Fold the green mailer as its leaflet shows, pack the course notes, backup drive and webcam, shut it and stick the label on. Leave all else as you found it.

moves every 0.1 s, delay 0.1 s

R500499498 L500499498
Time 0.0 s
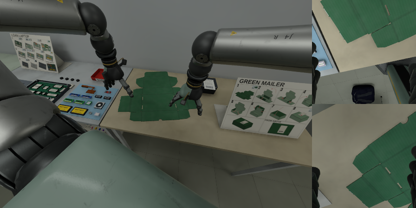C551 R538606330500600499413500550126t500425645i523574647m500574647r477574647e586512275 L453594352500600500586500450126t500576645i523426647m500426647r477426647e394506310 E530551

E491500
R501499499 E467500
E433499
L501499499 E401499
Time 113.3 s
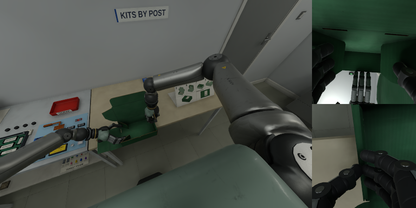C550 R495660348500600500406500467000t500490645i523504645m500503645r477506646e560554341 L442669329580553529466500594084t500552645i523450647m500450647r477449647e372587246 E480550

L516500505t500502500
hold
hold
Lm500499500r500501500
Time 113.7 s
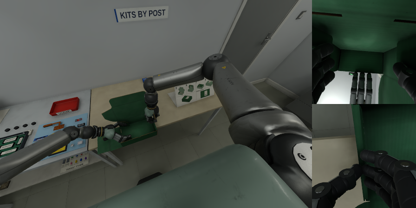C550 R495660348500600500406500467000t500490645i523504645m500503645r477506646e560554341 L447669331580553529466500594085t500552645i523450647m500450647r477449647e373588247 E480550

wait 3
Lm500498499
Lt500502501
hold
hold
Lt500501500
L501500499m500498500
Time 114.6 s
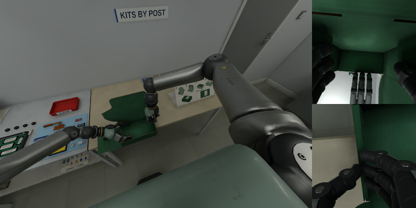C550 R495660348500600500406500467000t500490645i523504645m500503645r477506646e560554341 L447669331580553529466500594086t500553645i523450647m500450646r477449647e373588247 E480550

L491500496t500497499i500503500m500503500r500503500
L470499489t500493499i500506500m500507500r500507500
L452497483t500490500i500510500m500511500r500510500
L448497480499499499500t500490500i500511500m500512500r500511500
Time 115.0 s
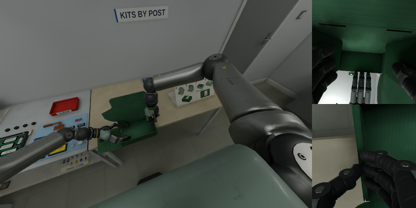C550 R494660348500600500406500467000t500490645i523504645m500503645r477506646e560554340 L436668327579553529465500594075t500548645i523455647m500455646r477455647e369585242 E480550

L454496480496497498500t500492500i500512500m500512500r500511500
L468494483492492496500t500494500i500505500m500505500r500505500
L480492485490488494500i500505500m500505500r500505500
L487493485489487493500t500496500i500503500
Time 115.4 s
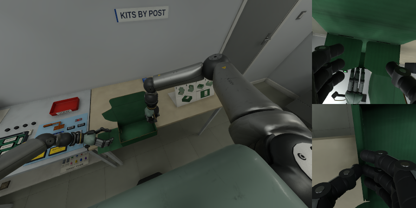C550 R495660348500600500406500467000t500490645i523504645m500503645r477506646e560554341 L420666319579552533456511589058t500540645i523464647m500465646r477464647e365582232 E480550

L487493486488486493500t500495500r500503500
L487493487488486493500t500495500
L488493487488486493500t500493499i500504499m500504500r500504499
L489492486488487493500t500499500i500501500m500500501r500501500
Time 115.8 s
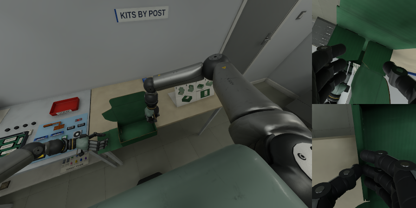C550 R495660348500600500406500467000t500490645i523504645m500503645r477506646e560554341 L414663313577550540441532574050t500535645i523467647m500467646r477467646e363580221 E480550

L489493486488487493500t500499500
L489494487488486493500m500499500
L490497487490486492500r500499500
L492502487491486491500
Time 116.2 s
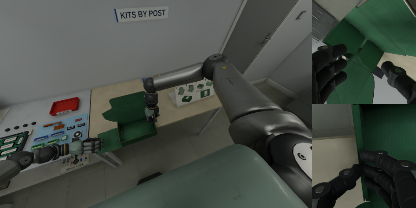C550 R495660348500600500406500467000t500490645i523504645m500503645r477506646e560554341 L408661307573549548432552551049t500535645i523467647m500468647r477467647e361577212 E480550

L494506487492486490500
L495508487493486489500
L495509487493486489500
L496509487493486490500
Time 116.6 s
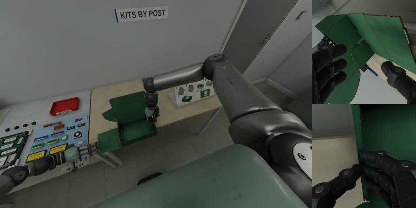C550 R495660348500600500406500467000t500490645i523504645m500503645r477506646e560554341 L406665302570543557433568530049t500535645i523467647m500468647r477467646e362577205 E480550

L496508487493485490500
L495508488493485489500
L495508488493486489500
L495508487492486489500
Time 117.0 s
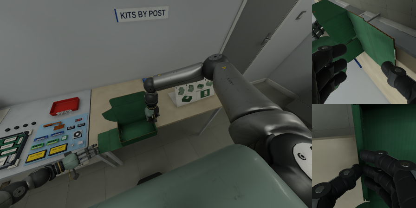C550 R495660348500600500406500467000t500490645i523504645m500503645r477506646e560554341 L403668297563540567441580508049t500535645i523467647m500468647r477467646e363578199 E480550

L496508487492485489500
L496509487493485490500
L495509487493485490500e502501494
L495508488493486489500
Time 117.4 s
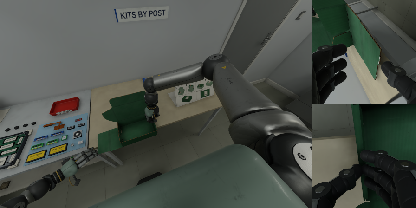C550 R495660348500600500406500467000t500490645i523504645m500503645r477506646e560554341 L400673291553539575455588486049t500535645i523467647m500468647r477467646e364578195 E480550

L495508488493486489500
L496509487493485490500
L496508487493485490500
L496507488492486490500
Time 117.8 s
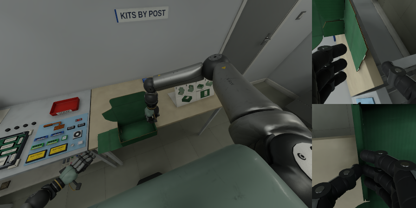C550 R495661348500600500406500467000t500490645i523504645m500503645r477506646e560554341 L398676287544539581472592471049t500535645i523467647m500468647r477467646e365579192 E480550

L497506490494489492500
L499503495497494496500
hold
hold
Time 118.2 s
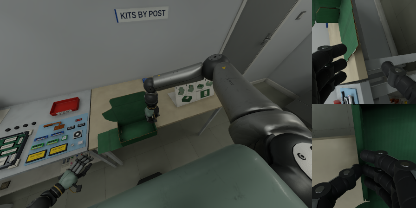C550 R495661348500600500406500467000t500490645i523504645m500503645r477506646e560554341 L397678284539541583483591463049t500535645i523467647m500468647r477467646e365579191 E480550

hold
hold
L504513502504494499500
L506527504507489498500
L509533504508486497500
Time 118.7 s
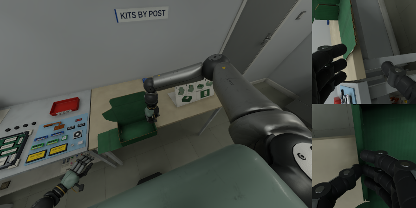C550 R495660348500600500406500467000t500490645i523504645m500503645r477506646e560554341 L397683285533536587487593467049t500535645i523467647m500468647r477467646e369588191 E480550

L508532505508486497500
L508527509507488498500
L508522516506490499500
L507512525
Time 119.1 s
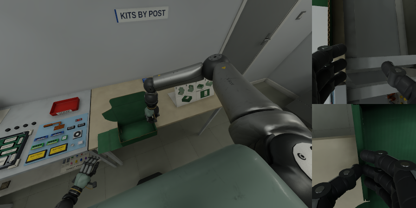C550 R495661348500600500406500467000t500490645i523504645m500503645r477506646e560554341 L400695290519525595495597476049t500535645i523467647m500468647r477467646e382608192 E480550

L506501529500499500500
L502485521497504501500e483486512
L500473508494508501500
L499469501492512502500
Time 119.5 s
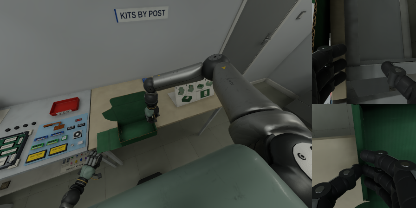C550 R495660348500600500406500467000t500490645i523504645m500503645r477506646e560554341 L401691298522528593494596473049t500535645i523468647m500468647r477467646e377603196 E480550

L500472501491514503500i500499500
Rt500506498 L501476502491515504500
Rt500507497i500499500r500499499 L501478504491516504500
Rt500508497i500498500m500498500 L502480504490517505500
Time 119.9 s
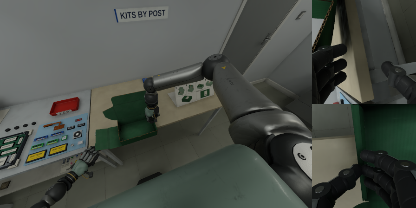C550 R495660348500600500406500467000t500489645i523504645m500503645r477505645e560554341 L401681299538541582482591463049t500535645i523468647m500468647r477467646e367587198 E480550

L503481505490517505500
Rt500503499i500500501m500499500r500501501 L504483505491517505500
L505484506492517506500i500498500
L507484507494517506500
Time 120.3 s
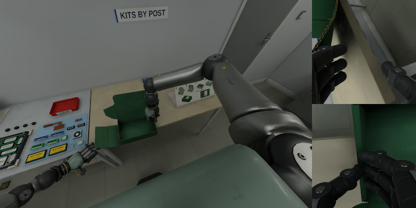C550 R495661348501600500406501467000t500491644i523503646m500505647r477506646e560554341 L403674301552555565465583458049t500535645i523468647m500468647r477467646e362578201 E480550

L509484509495517504500
L514484511496518503500
L518484514498519502500
L521485515500519499500
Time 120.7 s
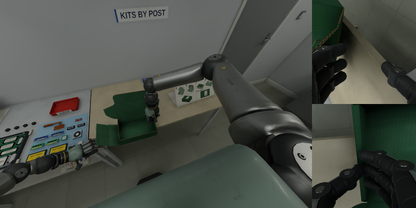C550 R495661348501600500406501467000t500491644i523503646m500505647r477506646e560554341 L408667304564561547450579465049t500535645i523467647m500468647r477467646e361577209 E480550

L523485515501518497500
L525485514502514496500
L527485512502509496500
L528486511501505496500
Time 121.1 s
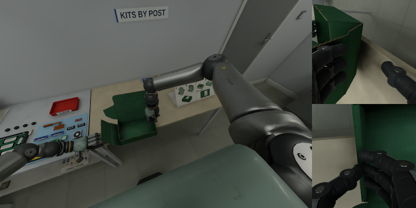C550 R495661348501600500406501467000t500492643i523504646m500505647r477506646e560554340 L419660310576555533449583478049t500535645i523467647m500468647r477467646e363580219 E480550

L529486511501502496500
L530488511501500498500
L532490511500500501500
L530493510498500505500e502501515
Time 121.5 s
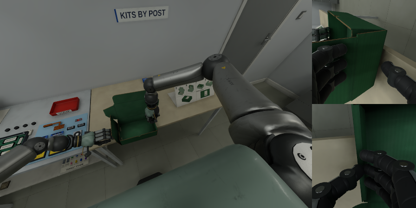C550 R495661348500600500406501467000t500492643i523504646m500505647r477506646e560554341 L431656315578554533450584479049t500535645i523468646m500468647r477467646e364583223 E480550

L529496510496499510500
L524500508494499514500
L520504506493500517500i500496501
L515508505493500518500i500495501m500499500
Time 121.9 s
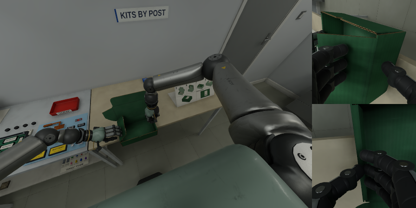C550 R495661348500600500406500467000t500492643i523504646m500505647r477506646e560554341 L441657318564572527434570472049t500535645i523469646m500468646r477467646e365583233 E480550

L513509504493500518500
L510512503493500518500i500496501
L507513502493500517500i500497501
Ri500499499m500496498 L504509501495500511500i500500501
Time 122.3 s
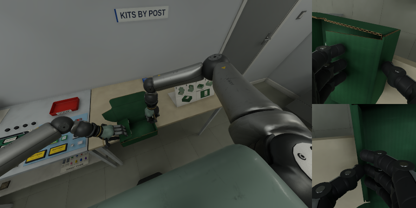C550 R495661348500600500406500467000t500493643i523504646m500505647r477506646e560554340 L444661319547586520421551467050t500535645i523465647m500467646r477467646e370583246 E480550

Li500502500
hold
hold
L502504499497500507500i500503499m500501500r500502500
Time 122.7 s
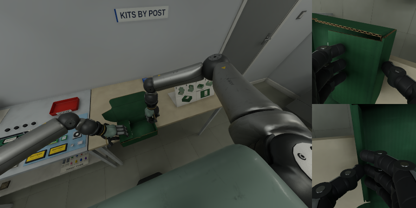C550 R495661348500600500406500467000t500493643i523504645m500505647r477506646e560554341 L444663319543589518418546465051t500535645i523466647m500466646r477466646e371583248 E480550

L502507499495500513500i500506499m500505500r500505500
Rt500503499r500498499 L502508500494500515500m500505500
L502509500493500516500i500505500m500501500r500499500
L502509499493501516500i500504500m500498500r500498500e524491539
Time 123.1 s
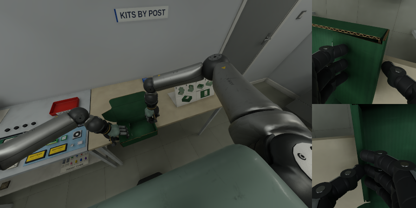C550 R495661348500600500406500467000t500493643i523504645m500505646r477506646e560554340 L444666319522597509411524462047t500535645i523471646m500470647r477469646e378583260 E480550

L502509500493501516500t500494499i500502500m500502500r500503500e526485541
Rt500504498m500496498 L502509500494500516500r500504500e530484541
L503509500494500516500i500501500e534485540
Rt500506498i500497499m500495498r500497499 L503509500493500516500t500496500i500502500m500504500r500504500e538487538
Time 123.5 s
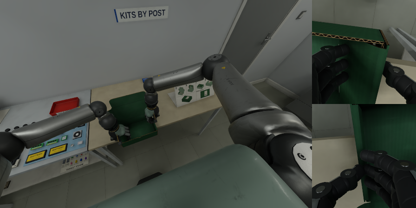C550 R495661348500600500406500467000t500493643i523504645m500505646r477506646e560554340 L444671319499600499408499461041t500530644i523472646m500471646r477471646e389576277 E480550

L503509500493500516500t500496500i500503500e542488536
Rt500507498m500494498 L503509500494500516500m500503500e545489533
Rt500508497i500496499r500496499 L502508500494500515500t500495500i500503500m500503500r500503500e544492527
Rt500509496m500493497r500496498 L501505499496500509500t500494499i500503500m500503500r500503500e531496517
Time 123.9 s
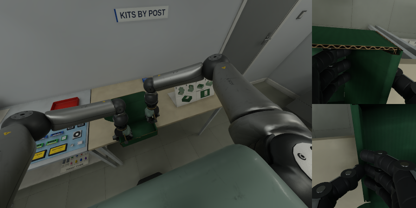C550 R495660348500600500406500467000t500493643i523504645m500505647r477506646e560554340 L444673319479597491410477462037t500529645i523474646m500474646r477474646e407571290 E480550

L501502499t500492498i500504499m500503499r500504499
Ri500495498m500492497r500496498 L501501499500500500500t500491498i500504499m500504499r500504499
Rt500510495m500492497
Rt500511495r500495498 Lt500494499i500501500m500502500r500502500
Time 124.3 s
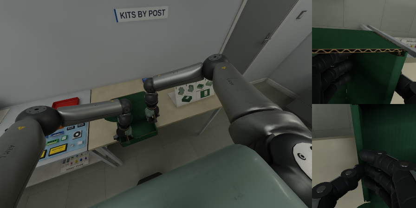C550 R495661348500600500406500467000t500493643i523504645m500505647r477505645e560554340 L444674319476597490411474462032t500527644i523477646m500476646r477476646e410571292 E480550

Rt500512494i500494498m500492496 Li500501500r500502500
Rm500491496 L500500499t500490497i500503499m500504499r500504499
Rt500513493i500494497r500494497 L499500499t500488497i500504499r500505499e498495500
Rt500514493i500493497 L498499499501500499500t500487496i500505499m500505499r500506499e498493501
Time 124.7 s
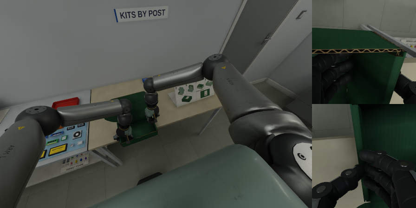C550 R495661348500600500406500467000t500493643i523504646m500504646r477505645e560554340 L443674319476597490411474462029t500524644i523479645m500478646r477477646e410570291 E480550

Rt500515492m500490495r500493497 L498497499501500498500t500488496i500505499m500505499r500506499e495491500
L498497498501500497500t500488496i500506499m500506499r500507499e493491499
Rt500516491i500492496m500489495 L498496498t500488496i500506499m500507499r500508498e494491499
L497496498501500498500t500488496i500507499r500509498e494491499
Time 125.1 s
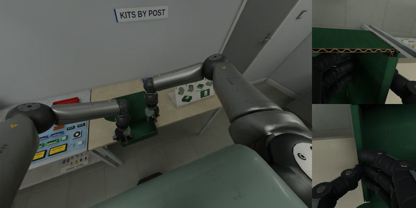C550 R495661348500600500406500467000t500493643i523504645m500504646r477505645e560554340 L443673318479597491410477462024t500521643i523480645m500479646r477478646e407566291 E480550

Rt500517490m500489495r500492496 L496497497501500498500t500487496i500508498m500509498r500510497e493491498
L495497497501500498500t500486495i500509497m500510497r500511497e493490498
L495498497500500498500t500486495i500511497m500511497r500512497e494492498
R500504498500500500500 L495497497500500498500e494492498
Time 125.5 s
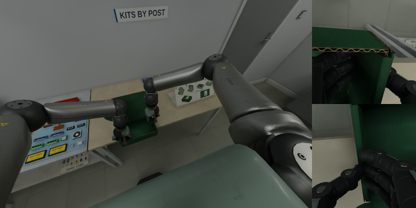C550 R495661347500600500406500467000t500493643i523503645m500504646r477504645e560554340 L442672318483598493409481462020t500518643i523481646m500480646r477479646e404562290 E480550

Ri500492496 L496497498501500499500t500486495i500512497m500512496r500513496e496492499
L497498498t500486495i500512497m500512496r500513496e499496500
Rr500493497 L498499498500500500500t500487495m500512497r500513496e500500500
Lt500487495i500511496m500511497
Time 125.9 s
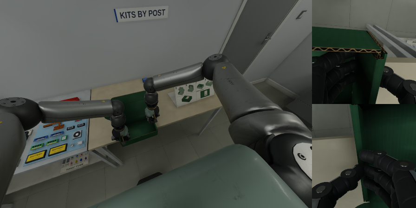C550 R495661348500600500406500466000t500493643i523503645m500504646r477504645e560554340 L441672318484598493409482462009t500513641i523486645m500486645r477485645e403560290 E480550

Li500510497r500511497
Lt500488495m500508497
Lt500491496i500506498m500506498r500506498
L501501500500500501500t500497499i500502499m500502500r500502499
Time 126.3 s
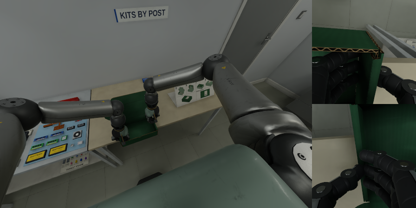C550 R495661348500600501406500466000t500493643i523503645m500504646r477504645e560554340 L441672318484598493409482462005t500512641i523489645m500488645r477488645e403560290 E480550

L503503500499500502500t500500499i500499500m500499500r500499500
L504503501499500502500t500500499
L504503501t500500499i500498500m500498500r500498500
L503502500500500501500t500499499m500498500
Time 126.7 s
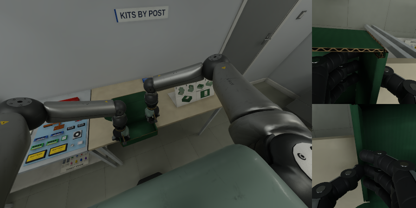C550 R495661348500600501406500466000t500493643i523503645m500504646r477504645e560554340 L442673318481598492410480462011t500516642i523488645m500487645r477487645e406562291 E480550

Li500498500r500498500
L502500500
Lt500497499
Lt500505503i500498502m500498502r500499502
L501499500i500501502m500501502r500502502
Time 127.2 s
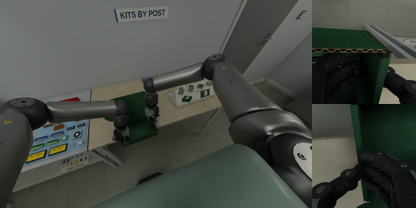C550 R495661348500600501406500466000t500493643i523503645m500504646r477504645e560554340 L442674318481598492410479462014t500517643i523486645m500485645r477485646e407562292 E480550

L500498499500500499500t500504502m500502501
L499497499i500504500m500505500r500505500
L498498499500500499500i500505500m500505500r500506500
L499498499t500501500i500505500m500505500r500506500
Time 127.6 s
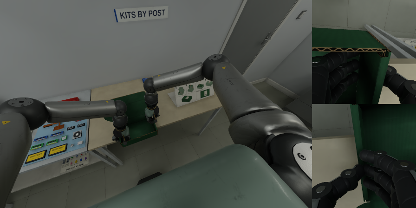C550 R495661348500600501406500466000t500493643i523504645m500504646r477504645e560554340 L442673318482598492410480462014t500521645i523488647m500489647r477489647e405561291 E480550

L499498499501500499500i500505500m500505500r500506500
L499498498i500505500m500506500r500501499
L498497498500500499500t500497499i500501499m500501499r500503498
L497497499t500490497i500504498m500504498r500507497
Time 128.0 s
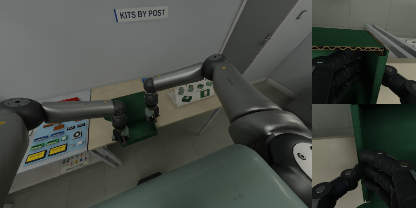C550 R495661348500600501406500466000t500493643i523504645m500504646r477504645e560554340 L442672318483598493409482462012t500521645i523492647m500492648r477491647e404561290 E480550

L497498499t500483494i500508496m500508496r500511496
Lt500480491i500511495m500512494r500513494
L498499498500500500500t500483492r500513494
Lt500483492i500512495m500512495r500515494
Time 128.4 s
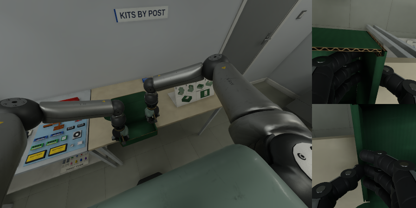C550 R494661348500600501406500466000t500493643i523504645m500504646r477504645e560554340 L441672318484598493409483462005t500515643i523493646m500492646r477492647e403561290 E480550

R501504498
Lt500487495i500509497m500509497r500511496
Lt500495499i500503499m500503499r500504499
L499500499t500500499i500499500m500499500r500499500
Lt500500499
L499498499501500499500t500501499i500499499m500499499r500499499
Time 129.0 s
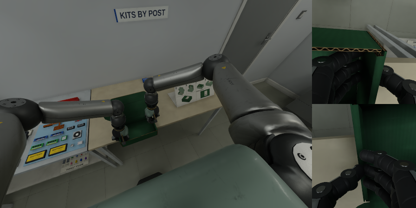C550 R495661348500600501406500466000t500493643i523504645m500505646r477504645e560554340 L441672318484598493409483462008t500517644i523491647m500491647r477490647e403561290 E480550

L498489498502501495500i500499499m500499499r500499499
L497479499503503491500t500503500i500497499m500497499r500497499
L496474501504502491500t500508501i500491500m500491500r500491500
L496473502503501494500i500487500m500488500r500489500e481483488
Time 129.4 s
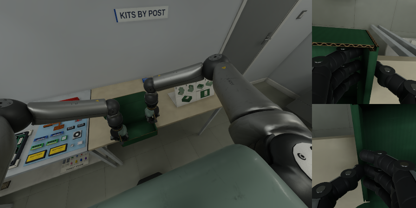C550 R495661348500600501406500466000t500493643i523504645m500505646r477504645e560554340 L441665318494600498407493464014t500519643i523488646m500487646r477487647e394556285 E480550

L498473503502500495500m500491500r500492500e487482492
L499476503501500496500t500502501i500495500m500496500
L499486502
L500495501500500499500t500499501
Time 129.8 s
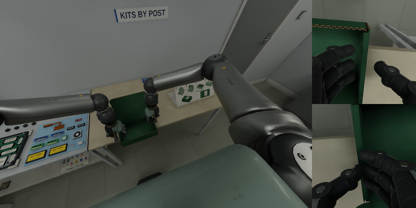C550 R495661348500600501406500466000t500493643i523504645m500504646r477504645e560554340 L440656319499600500407500464027t500524644i523478646m500479646r477479647e389550281 E480550

hold
hold
L498500504t500499500i500501500m500501500r500502500
L495500509t500495500i500504500m500504500r500505500
